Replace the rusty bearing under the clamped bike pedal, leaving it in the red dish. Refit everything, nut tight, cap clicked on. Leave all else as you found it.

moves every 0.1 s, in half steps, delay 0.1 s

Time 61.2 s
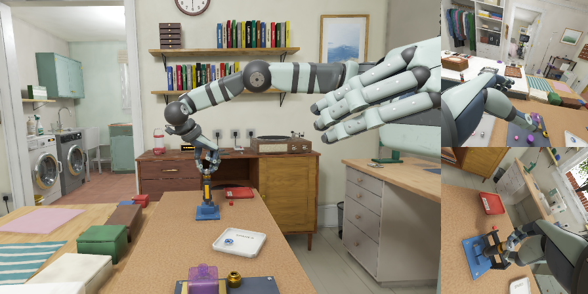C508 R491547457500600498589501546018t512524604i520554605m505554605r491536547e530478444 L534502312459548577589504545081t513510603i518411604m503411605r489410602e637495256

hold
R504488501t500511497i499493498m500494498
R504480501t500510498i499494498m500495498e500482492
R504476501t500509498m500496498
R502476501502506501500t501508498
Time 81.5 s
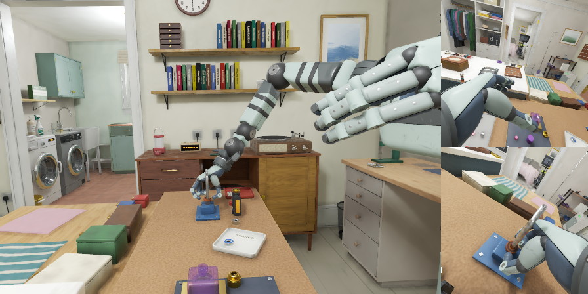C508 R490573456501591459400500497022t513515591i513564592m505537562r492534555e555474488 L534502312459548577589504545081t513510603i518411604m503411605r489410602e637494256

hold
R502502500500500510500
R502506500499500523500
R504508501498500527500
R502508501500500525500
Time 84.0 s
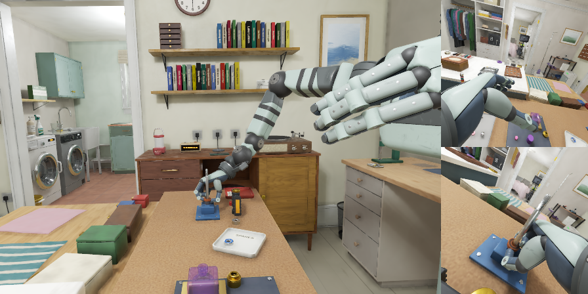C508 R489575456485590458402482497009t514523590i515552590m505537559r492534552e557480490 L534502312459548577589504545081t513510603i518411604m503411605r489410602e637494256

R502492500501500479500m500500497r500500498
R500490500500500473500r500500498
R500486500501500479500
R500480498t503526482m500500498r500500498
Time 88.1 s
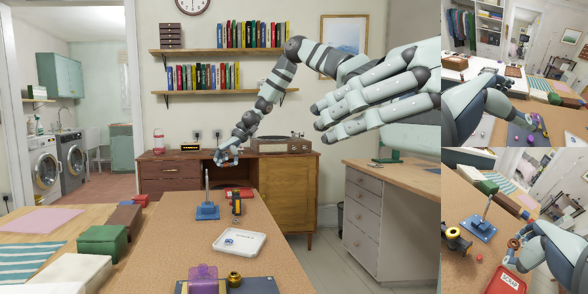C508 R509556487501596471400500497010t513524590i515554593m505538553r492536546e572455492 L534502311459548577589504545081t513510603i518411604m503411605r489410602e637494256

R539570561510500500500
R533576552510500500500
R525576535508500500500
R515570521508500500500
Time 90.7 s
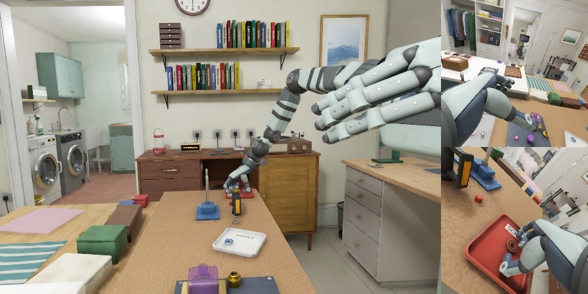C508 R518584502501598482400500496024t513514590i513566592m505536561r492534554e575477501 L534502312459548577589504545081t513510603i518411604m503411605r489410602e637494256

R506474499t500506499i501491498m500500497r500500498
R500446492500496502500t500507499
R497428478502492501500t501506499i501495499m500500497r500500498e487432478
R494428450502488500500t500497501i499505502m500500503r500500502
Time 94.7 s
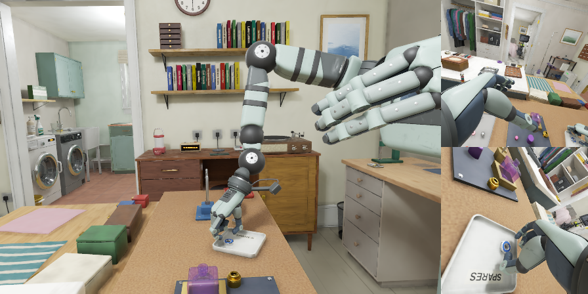C508 R505581405500600500422500438021t513516591i514563592m505536563r492534555e532468445 L534502311459548577589504545081t513510603i518411604m503411605r489410602e637494256

R502516500
R500506502
hold
Ri500501500
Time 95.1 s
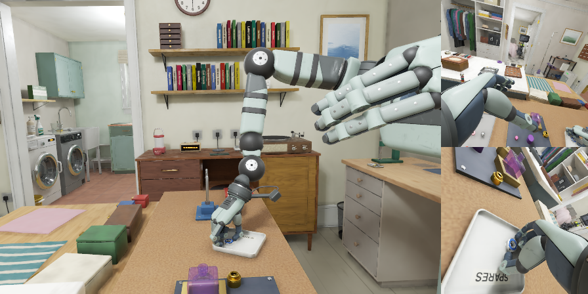C508 R505584405500600499422499438021t513516591i514562591m505536563r492534555e531470445 L534502311459548577589504545081t513510603i518411604m503411605r489410602e637494256

hold
R502502501
hold
Rt501502500i500499501
Rt501505500i500496501
hold
Ri500495500
R503502503t500502500i501495500
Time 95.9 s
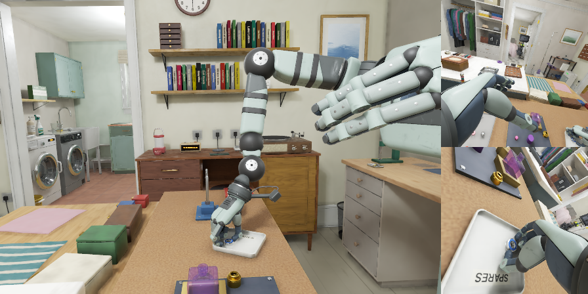C508 R504584405500600499422499438015t514520590i514559591m505536563r492534555e531470445 L534502311459548577589504545081t513510603i518411604m503411605r489410602e637494256

Ri501495500
Rt500502500i500495500
Ri500500501
Rt500500499i500499500m500500499
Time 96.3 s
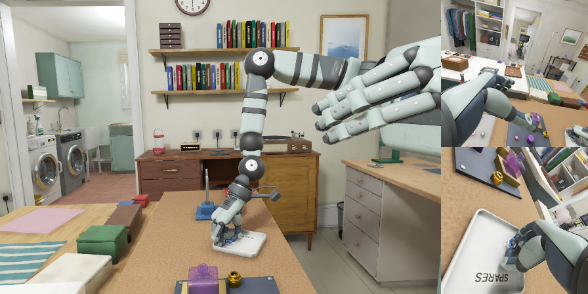C508 R505584405500600499422499438012t514521590i515555591m505536562r492534555e531470445 L534502311459548577589504545081t513510603i518411604m503411605r489410602e637494256

Rt500502499i500497499m500500497r500500498
hold
Rt500504499i500496499m500500497r500500498
R503498503m500500497r500500498
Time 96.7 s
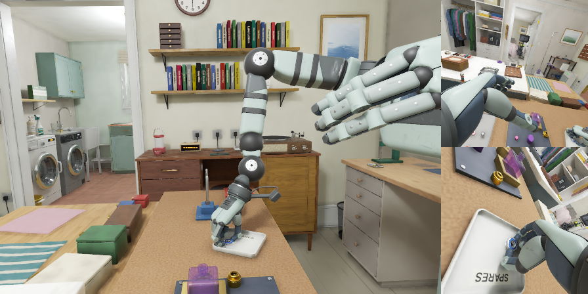C508 R505584405500600499422499438011t514522590i515555591m505536560r492534553e531470445 L534502311459548577589504545081t513510603i518411604m503411605r489410602e637494256

R503494503r500500498
R500490502m500500497r500500498
R500480500t500501500r500500498
R500466502500502500500r500501498
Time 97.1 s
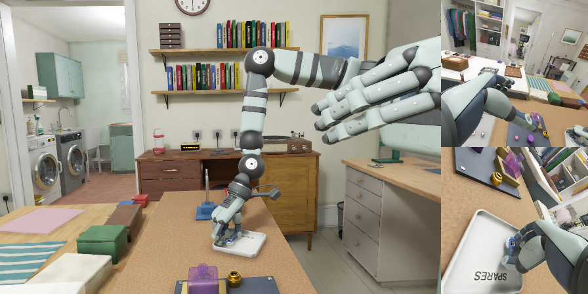C508 R504582405500600499422499438010t514523590i515554591m505537556r492534551e531468445 L534502311459548577589504545081t513510603i518411604m503411605r489410602e637494256

R500440510500510500500m500500501r500501499
R497418523498518500500
R492412543498524500500
R484416563500528498500
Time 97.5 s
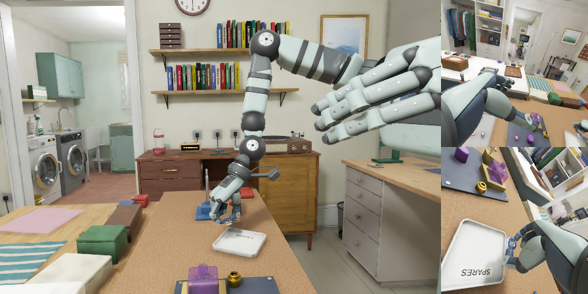C508 R503566410499600499415499448010t514523591i515554591m505537557r492535550e538453449 L534502311459548577589504545081t513510603i518411604m503411605r489410602e637494256

R480426579500530498500
R477436588500530500500
R475446592500528500500e548464546
R473452597500528500500e543474543
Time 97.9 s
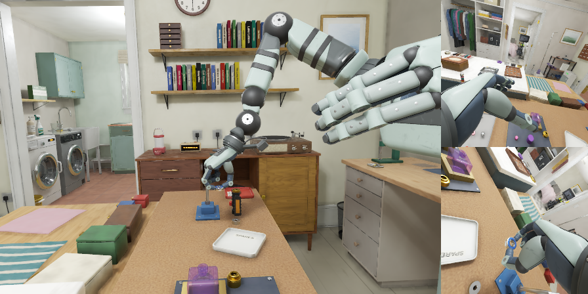C508 R498551429500600499405500468010t514523591i515554591m505537557r492535550e549442459 L534502311459548577589504545081t513510603i518411604m503411605r489410602e637494256

R474460601500528500500e537482536
R474468599500528500500e530490532
R476482590502526500500e519500526
R479492577502522500500e507506521
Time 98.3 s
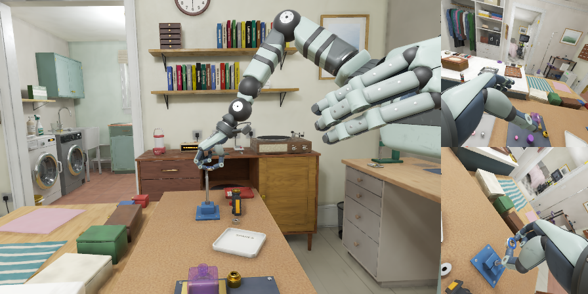C508 R492545449500600499401500488010t514523591i515554591m505537557r492535550e556439466 L534502312459548577589504545081t513510603i518411604m503411605r489410602e637494256

R486504553500516500500e496510511
R494512526500510500500e491512504
R498510511e494510501
Re498504499
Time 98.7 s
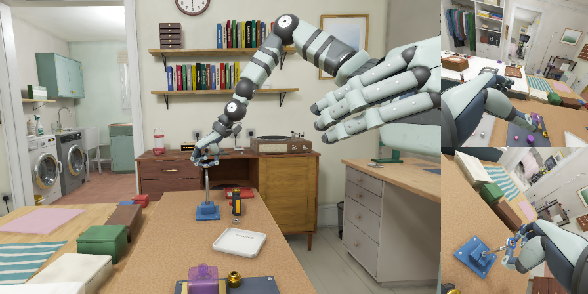C508 R490547457500600499400500497010t514523591i515554591m505537557r492535550e555441468 L534502312459548577589504545081t513510603i518411604m503411605r489410602e637494256

hold
hold
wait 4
R504500499
hold
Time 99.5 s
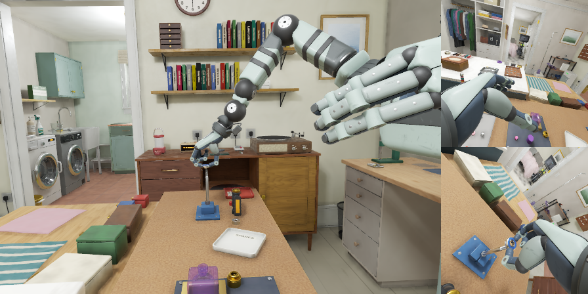C508 R490547457500600499400500497010t514523591i515554591m505537557r492535550e555441468 L534502312459548577589504545081t513510603i518411604m503411605r489410602e637494256

R502498500
hold
hold
R503502503
R505506505t500502499
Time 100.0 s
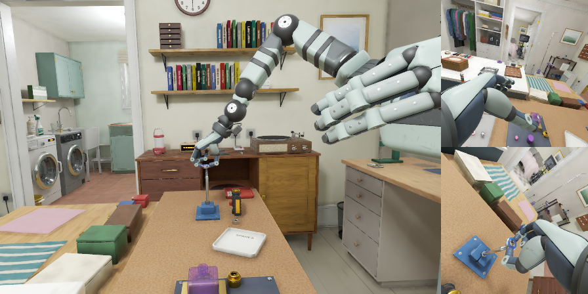C508 R490547457500600499400500497010t514523591i515554591m505537557r492535550e555441468 L534502312459548577589504545081t513510603i518411604m503411605r489410602e637494256

R505506505m500500499
R503504503i501496499
R502504501
R502504500
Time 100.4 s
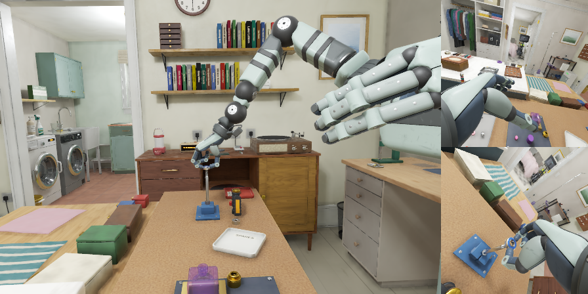C508 R490548458500600499400500497010t514523591i515554592m505537556r492535550e555442469 L534502312459548577589504545081t513510603i518411604m503411605r489410602e637494256

hold
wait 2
R502500501i500497499
R501500504
hold
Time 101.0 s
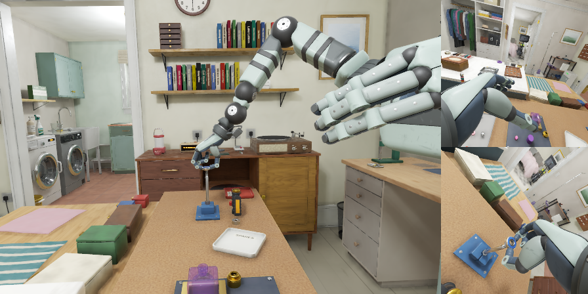C508 R490549458500600499400500497009t514523590i515554591m505537556r492535550e555443469 L534502312459548577589504545081t513510603i518411604m503411605r489410602e637494256

R500502502
hold
hold
Rm500501499r500500499
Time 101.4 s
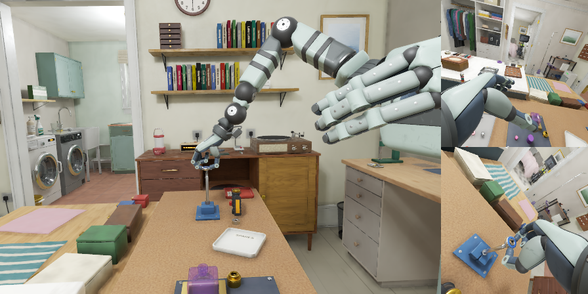C508 R490549458500600499400500497009t514524590i515553591m505537556r492535550e554443469 L534502312459548577589504545081t513510603i518411604m503411605r489410602e637494256

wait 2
R503500503t500501499
Rm500499501r500500501
R503500503
hold
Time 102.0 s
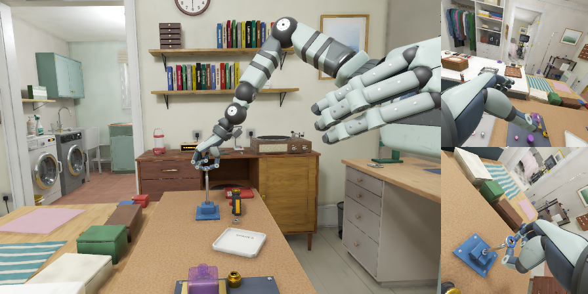C508 R490549458500600499400500497009t514524590i515553591m505537556r492535549e555443469 L534502312459548577589504545081t513510603i518411604m503411605r489410602e637494256

Rm500500501r500500501
R504500501t500501500
hold
Ri500497499
